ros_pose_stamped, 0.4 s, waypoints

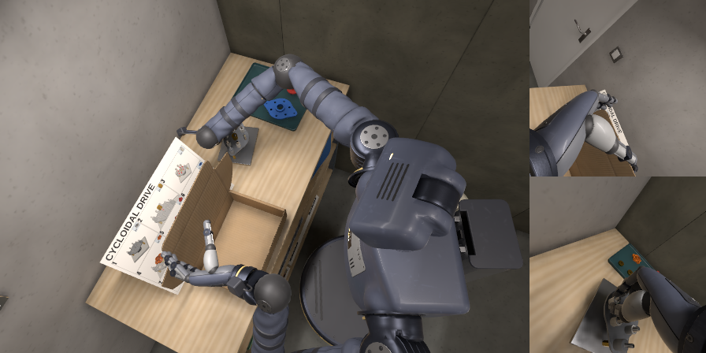R 520 -474 82, -1 -7 -100, -16 -98 7, 2, tips 16 35 124, 16 58 126, 6 45 62, -10 43 56, -22 41 51. L 491 7 448, 54 -84 -5, -80 -53 27, 96, tips 15 12 123, 21 -106 124, 4 -106 125, -13 -107 122, -28 -104 102. Base. Camera 232 179 1198, 11 -39 -91, -99 -3 -11
right_pose: {position: {x: 0.5199, y: -0.4741, z: 0.0818}, orientation: {x: 0.996, y: -0.082, z: -0.004, w: 0.034}}
right_gripper: {position: 0.0021}
right_thumb: {thumb_x: 0.0158, thumb_y: 0.0346, thumb_z: 0.1245}
right_index: {index_x: 0.0163, index_y: 0.0585, index_z: 0.1257}
right_middle: {middle_x: 0.0065, middle_y: 0.0449, middle_z: 0.0623}
right_ring: {ring_x: -0.0104, ring_y: 0.0426, ring_z: 0.0559}
right_little: {little_x: -0.0218, little_y: 0.0414, little_z: 0.0511}
left_pose: {position: {x: 0.4909, y: 0.0069, z: 0.4482}, orientation: {x: 0.678, y: -0.259, z: 0.553, w: 0.409}}
left_gripper: {position: 0.0960}
left_thumb: {thumb_x: 0.0151, thumb_y: 0.0120, thumb_z: 0.1231}
left_index: {index_x: 0.0211, index_y: -0.1057, index_z: 0.1242}
left_middle: {middle_x: 0.0040, middle_y: -0.1062, middle_z: 0.1253}
left_ring: {ring_x: -0.0126, ring_y: -0.1069, ring_z: 0.1215}
left_little: {little_x: -0.0282, little_y: -0.1044, little_z: 0.1022}
base: {forward: 0.0000, left: 0.0000, turn_left: 0.000}

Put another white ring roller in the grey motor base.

right_pose: {position: {x: 0.5205, y: -0.4746, z: 0.0796}, orientation: {x: 0.996, y: -0.082, z: -0.004, w: 0.034}}
right_gripper: {position: 0.0059}
right_thumb: {thumb_x: 0.0154, thumb_y: 0.0310, thumb_z: 0.1247}
right_index: {index_x: 0.0161, index_y: 0.0613, index_z: 0.1261}
right_middle: {middle_x: 0.0064, middle_y: 0.0444, middle_z: 0.0629}
right_ring: {ring_x: -0.0102, ring_y: 0.0425, ring_z: 0.0558}
right_little: {little_x: -0.0213, little_y: 0.0412, little_z: 0.0516}
left_pose: {position: {x: 0.4909, y: 0.0067, z: 0.4482}, orientation: {x: 0.678, y: -0.259, z: 0.553, w: 0.409}}
